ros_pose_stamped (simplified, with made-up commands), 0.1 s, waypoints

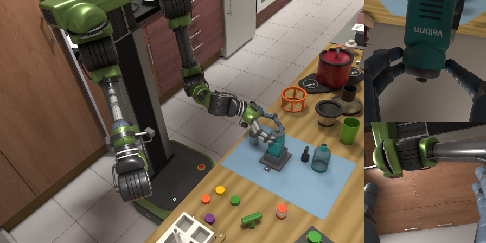R 336 -390 1186, -81 58 -2, -3 -8 -100, 126, tips 0 -75 146, 12 74 147, -12 74 147. L 657 13 904, 92 -10 -39, 9 100 -4, 52, tips 0 34 145, 12 -37 147, -12 -33 147. Base. Camera 976 -772 1745, -53 53 -66, 79 60 -15
right_pose: {position: {x: 0.3358, y: -0.3902, z: 1.1863}, orientation: {x: -0.646, y: -0.300, z: 0.347, w: 0.610}}
right_gripper: {position: 0.1261}
right_thumb: {thumb_x: 0.0000, thumb_y: -0.0748, thumb_z: 0.1456}
right_index: {index_x: 0.0115, index_y: 0.0736, index_z: 0.1467}
right_middle: {middle_x: -0.0115, middle_y: 0.0736, middle_z: 0.1467}
left_pose: {position: {x: 0.6567, y: 0.0131, z: 0.9044}, orientation: {x: 0.024, y: 0.832, z: -0.043, w: 0.553}}
left_gripper: {position: 0.0521}
left_thumb: {thumb_x: 0.0000, thumb_y: 0.0343, thumb_z: 0.1446}
left_index: {index_x: 0.0115, index_y: -0.0370, index_z: 0.1471}
left_middle: {middle_x: -0.0115, middle_y: -0.0330, middle_z: 0.1465}
base: {forward: 0.0000, left: 0.0000, turn_left: 0.000}

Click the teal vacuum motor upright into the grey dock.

right_pose: {position: {x: 0.3361, y: -0.3901, z: 1.1858}, orientation: {x: -0.650, y: -0.300, z: 0.345, w: 0.607}}
left_pose: {position: {x: 0.6584, y: 0.0090, z: 0.9157}, orientation: {x: 0.024, y: 0.832, z: -0.041, w: 0.552}}
left_gripper: {position: 0.0626}
left_thumb: {thumb_x: 0.0000, thumb_y: 0.0413, thumb_z: 0.1445}
left_index: {index_x: 0.0115, index_y: -0.0440, index_z: 0.1471}
left_middle: {middle_x: -0.0115, middle_y: -0.0410, middle_z: 0.1465}
base: {forward: 0.0000, left: 0.0000, turn_left: -0.001}
